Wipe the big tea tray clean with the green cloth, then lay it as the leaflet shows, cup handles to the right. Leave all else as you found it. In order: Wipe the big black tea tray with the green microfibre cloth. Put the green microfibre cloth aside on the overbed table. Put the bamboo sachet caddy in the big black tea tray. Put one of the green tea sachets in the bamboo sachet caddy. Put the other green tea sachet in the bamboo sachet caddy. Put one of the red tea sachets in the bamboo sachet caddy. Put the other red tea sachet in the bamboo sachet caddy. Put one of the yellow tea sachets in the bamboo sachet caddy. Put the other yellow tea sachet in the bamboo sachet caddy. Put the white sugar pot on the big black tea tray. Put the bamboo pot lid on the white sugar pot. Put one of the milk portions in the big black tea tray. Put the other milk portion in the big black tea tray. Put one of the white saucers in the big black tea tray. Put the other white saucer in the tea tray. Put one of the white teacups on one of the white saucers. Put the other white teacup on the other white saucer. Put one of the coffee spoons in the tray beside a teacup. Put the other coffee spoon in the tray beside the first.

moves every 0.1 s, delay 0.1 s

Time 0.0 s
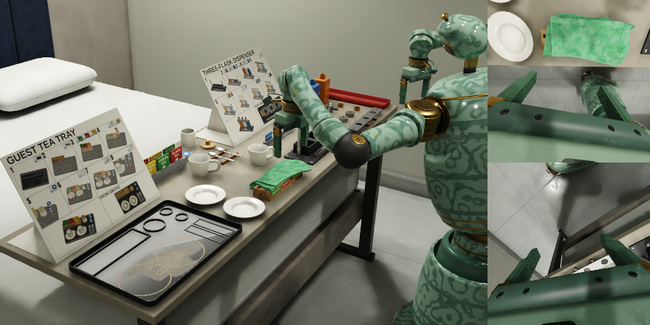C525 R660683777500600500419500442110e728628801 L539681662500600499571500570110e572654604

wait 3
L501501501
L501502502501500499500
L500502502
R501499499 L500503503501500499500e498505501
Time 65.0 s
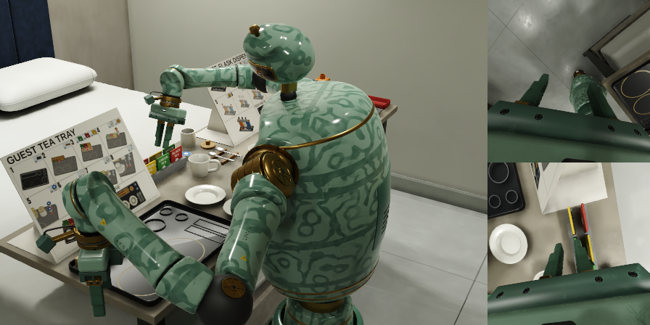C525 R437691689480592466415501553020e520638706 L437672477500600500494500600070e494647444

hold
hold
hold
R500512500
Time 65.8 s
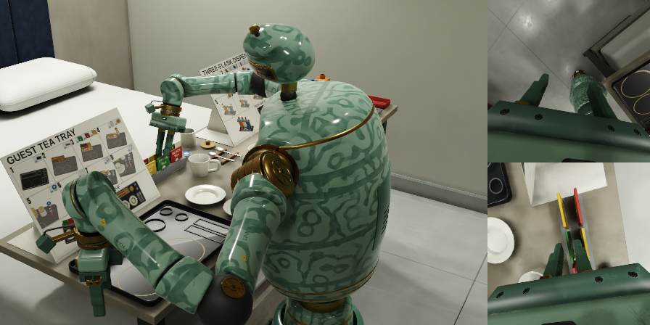C525 R436701691480592467415501553020e519643705 L437672477500600500494500600070e494647444

hold
hold
R501499500500500501480
hold
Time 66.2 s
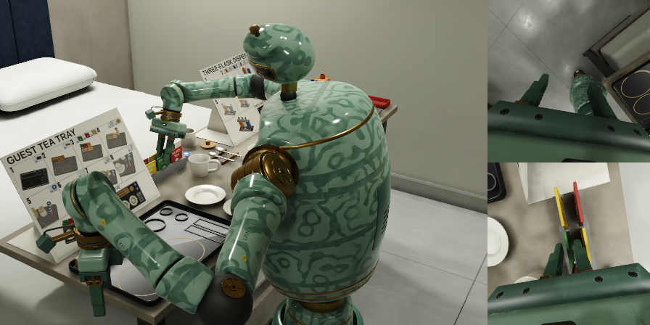C525 R436704691480592467415500553020e519644705 L437672477500600500494500600070e494647444

hold
R500499500
hold
hold
hold
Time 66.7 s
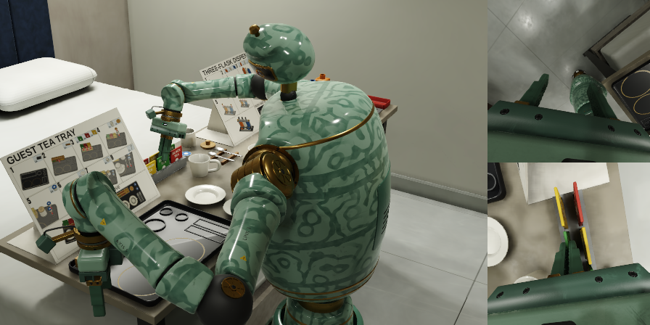C525 R436703691479592467415500553003e519644705 L437672477500600500494500600070e494647444

R500486500
R500472500
R501465500
R501465500
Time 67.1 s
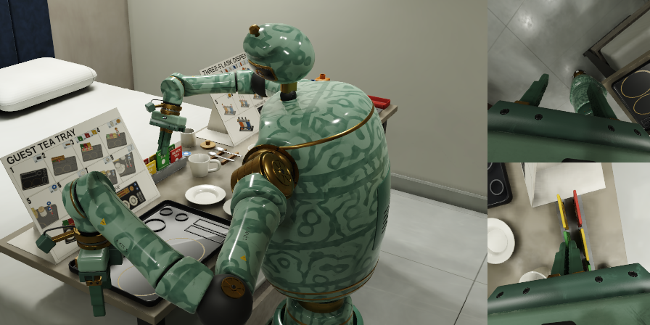C525 R436694691479592467415500553003e520640706 L437672477500600500494500600070e494647444

R500465500
R500465498
R497462488
R494462475
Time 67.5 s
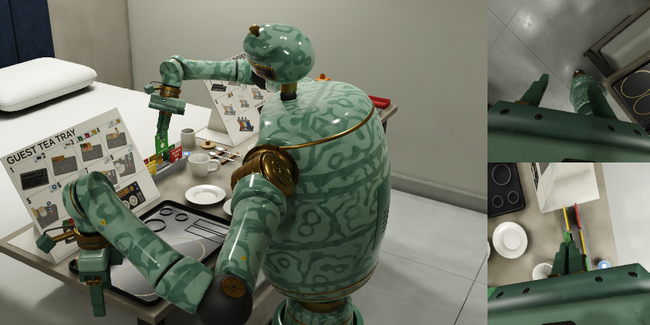C525 R436679689479592467415500553003e519633706 L437672477500600500494500600070e494647444

R490473460499500501500
R487486450
R486496446498500501500
R486502444
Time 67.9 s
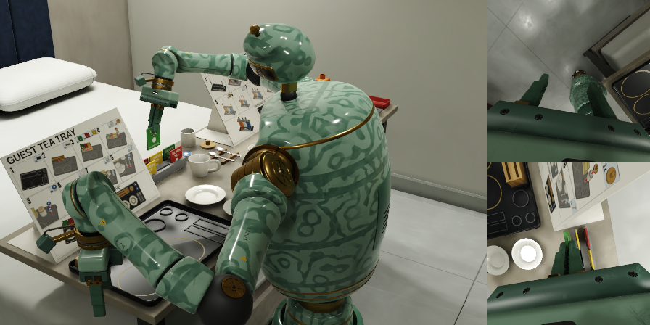C525 R431672670478592466415500553003e513631703 L437672477500600500494500600070e494647444

R487505445498500501500
R487506445
R487506445498500501500
R486506445498500502500
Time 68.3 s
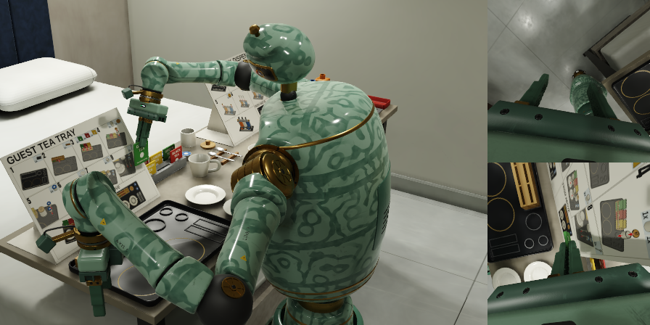C525 R425674646478591464415500553003e502634696 L437672477500600500494500600070e494647444

R486506445
R486506445499500501500
R486506446498500501500
R487506446
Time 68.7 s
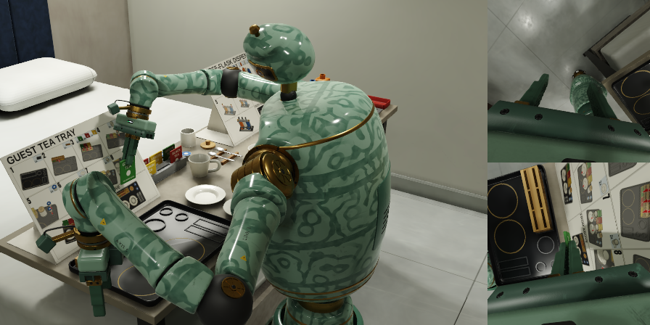C525 R419677623477590462415500553003e490636685 L437672477500600500494500600070e494647444

R487506445499500502500
R486506445499501502500
R486506446498501502500
R486507446
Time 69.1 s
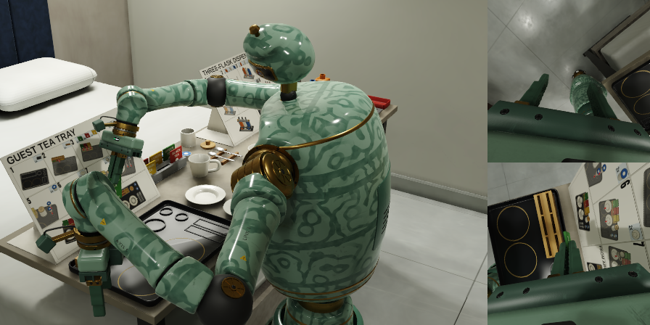C525 R413680599475588461416500554003e480638670 L437672477500600500494500600070e494647444

R486509446499500501500
R486510447499500502500
R488514451499500502500
R489519458499500502500
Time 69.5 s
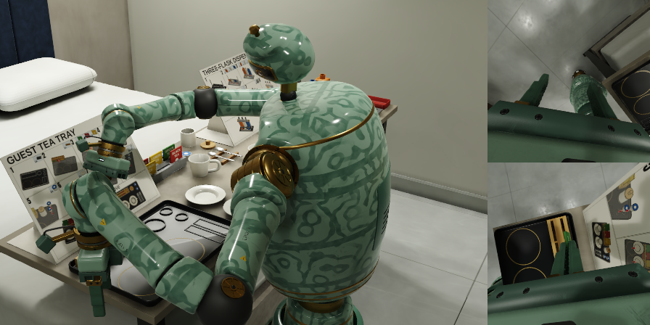C525 R408684577474588459415500553003e473640650 L437672477500600500494500600070e494647444

R493522472
R496521486
R498513496
hold
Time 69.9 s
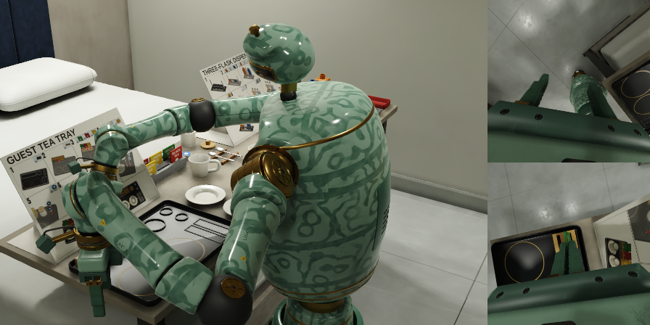C525 R405693568474587459416500553003e472645641 L437672477500600500494500600070e494647444

hold
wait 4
R501500501
hold
hold
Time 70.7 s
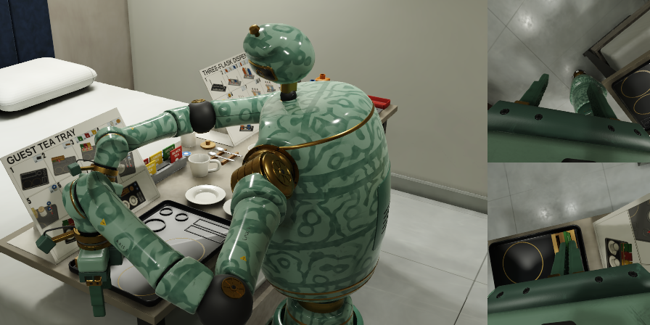C525 R405693569473587459415500553003e472645642 L437672477500600500494500600070e494647444

hold
R500500500
R500502499501499499500
R500504499
R500505499
R500506501
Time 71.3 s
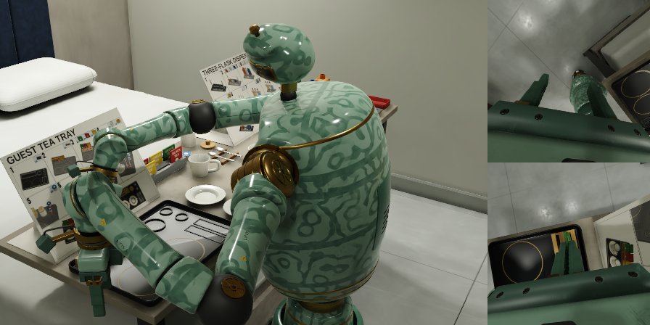C525 R405694568475588459415500553003e472645640 L437672477500600500494500600070e494647444

R501505502
R502504502
R501503501
R500504500
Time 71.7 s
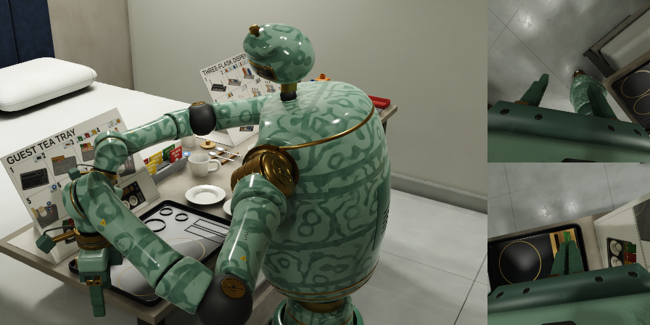C525 R406696569474588459415500553003e472647641 L437672477500600500494500600070e494647444

R500505500502500499500
R500505499503500498500
R500504499503500498500
R500504499503500499500
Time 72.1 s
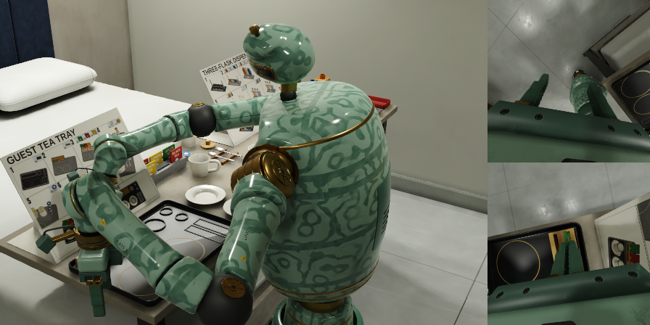C525 R405699568476589461415500553003e472646637 L437672477500600500494500600070e494647444

R499504499503500499500
R499505499503500498500
R500505499503500498500
R500505499503500499500
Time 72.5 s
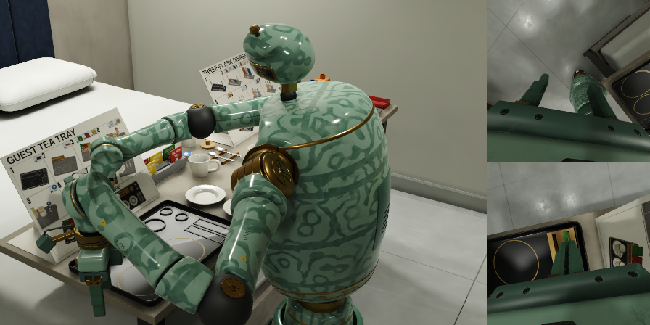C525 R405701568479591465415500553003e472646633 L437672477500600500494500600070e494647444

R500504498503500499500
R500503499502500499511
R500501499
hold
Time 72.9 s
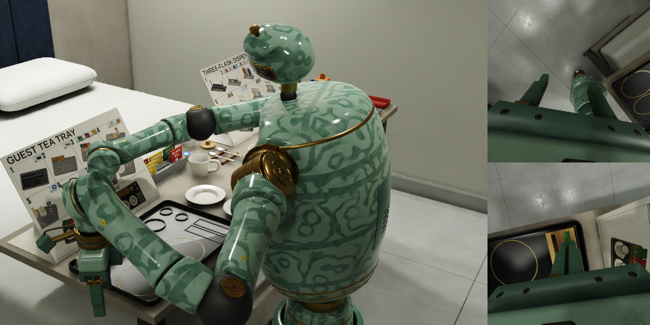C525 R405703567480593468415500552014e472646630 L437672477500600500494500600070e494647444

hold
hold
hold
R500487500
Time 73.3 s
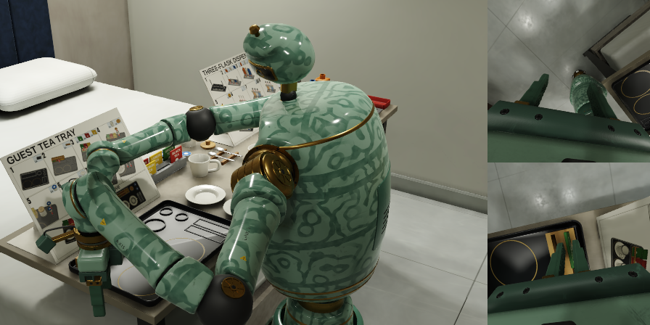C525 R405703567480593468415500552014e472646630 L437672477500600500494500600070e494647444

R501474502
R506467510
R511469520500500500505
R517477533
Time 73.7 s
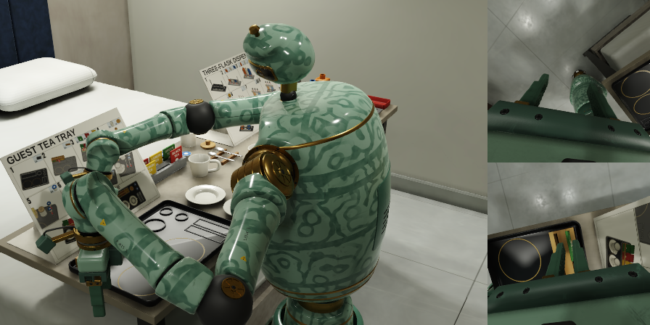C525 R406692570480593469415499552017e471639638 L437672477500600500494500600070e494647444

R523486543
R526494549
R526497550
R526500549
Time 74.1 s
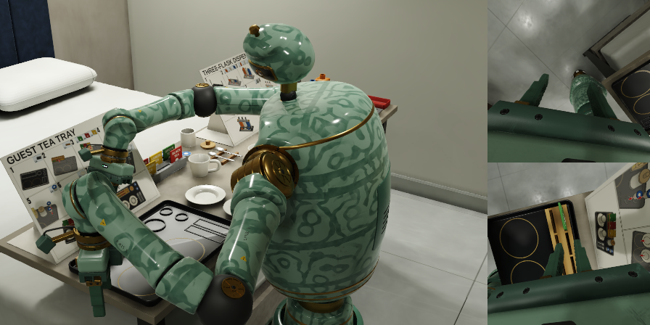C525 R415687588479593468415499553019e476637662 L437672477500600500494500600070e494647444

R525501549500501499500e525505548
R524501551
R522501552499500499500
R520501552
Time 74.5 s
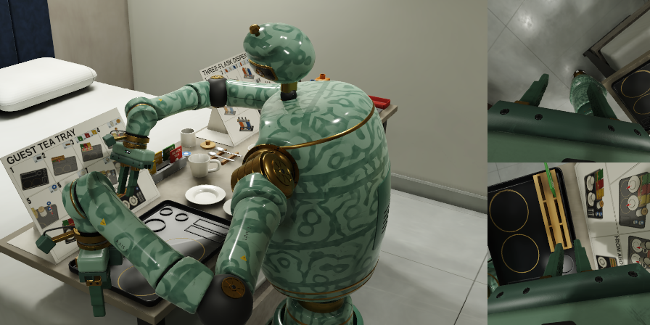C525 R425687609479592468415499553019e488639682 L437672477500600500494500600070e494647444

R519501552
R517500553
R515500554
R513501555
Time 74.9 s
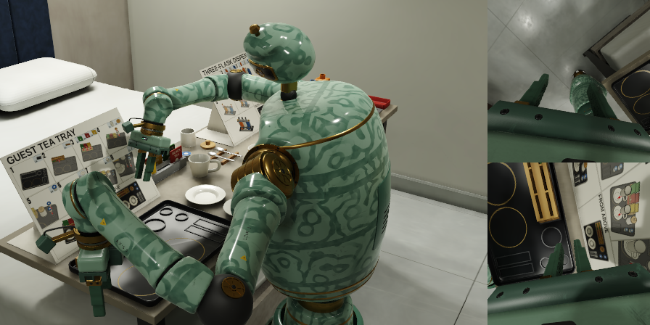C525 R432687632479592468415499553019e502638696 L437672477500600500494500600070e494647444

R511501554
R509501554
R508500554
R506500555
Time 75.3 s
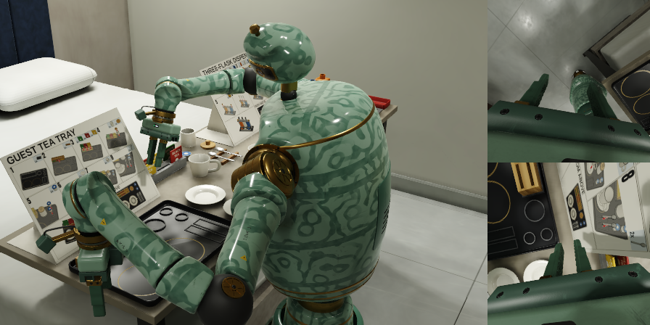C525 R437688655479592468415499553019e515638704 L437672477500600500494500600070e494647444

R504500555
R503501555
R502500555500501500500
R502500555
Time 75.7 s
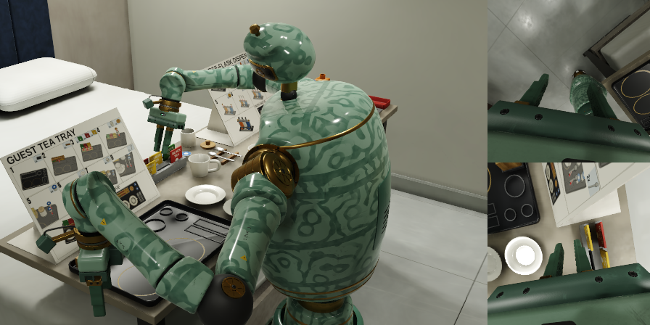C525 R438688678479592467415500553019e522637707 L437672477500600500494500600070e494647444

R502501554
R502504552
R502506548
R502509537
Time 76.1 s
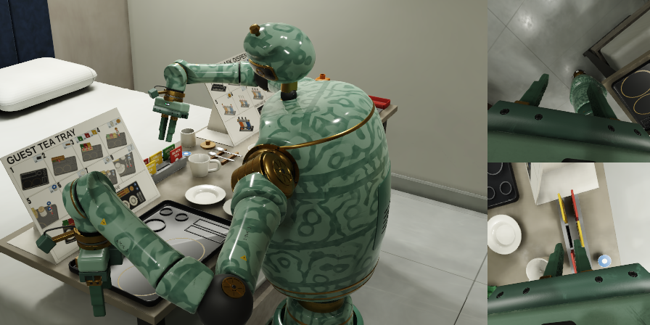C525 R439689701479592467416500554019e521636706 L437672477500600500494500600070e494647444

R501511523
R500508511
hold
R500500500500500500500
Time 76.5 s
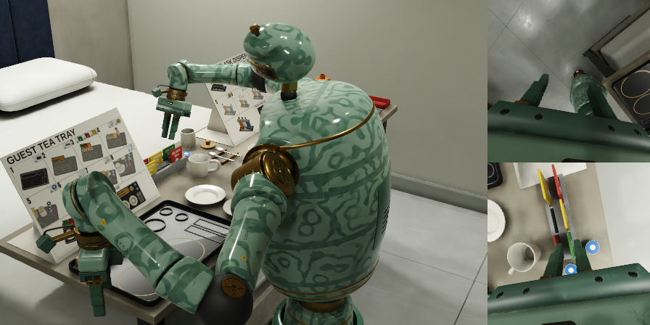C525 R439693710479592467416500554019e519637706 L437672477500600500494500600070e494647444

hold
hold
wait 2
R501499499
hold
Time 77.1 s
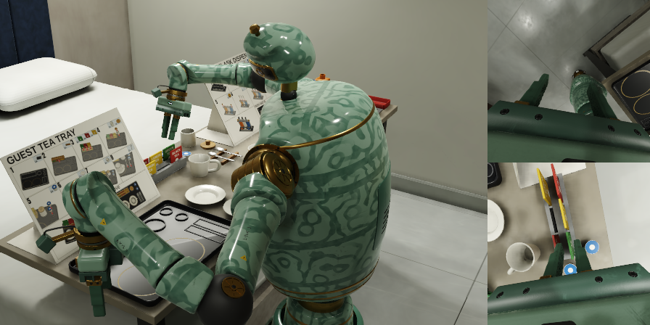C525 R439693710479592467416500554019e519637706 L437672477500600500494500600070e494647444

R500499499
hold
hold
hold
R500512500500503500500
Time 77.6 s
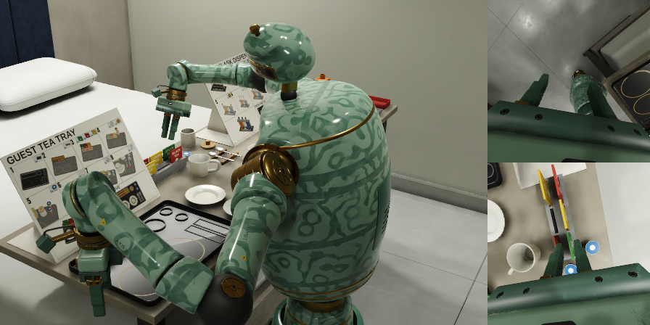C525 R439693709479592467416500554019e519637706 L437672477500600500494500600070e494647444

R500524501500505500500
R500527501
R500522500
R500512500
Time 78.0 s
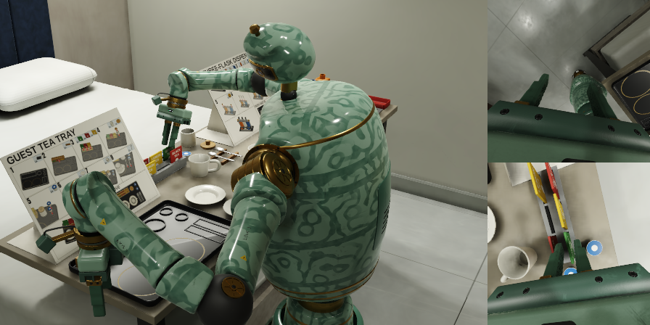C525 R439702710478592468418500557019e519642705 L437672477500600500494500600070e494647444

R501504500
hold
R501499500500500500480
hold
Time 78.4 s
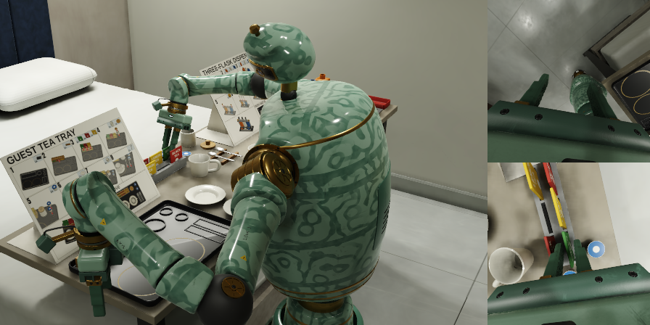C525 R439704710478592468418500557019e519642705 L437672477500600500494500600070e494647444

hold
hold
hold
hold
R500486500
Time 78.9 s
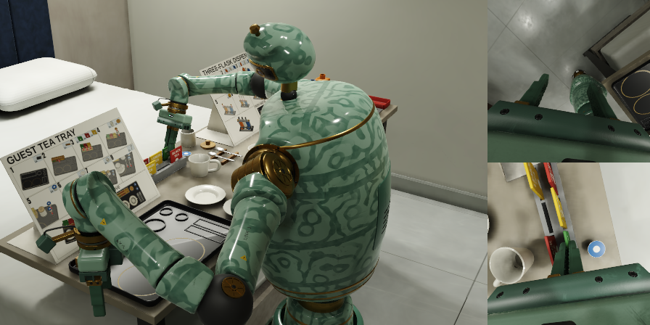C525 R439704710478592468418500557003e519642705 L437672477500600500494500600070e494647444

R500473500
R500466500
R500466500
R501466500
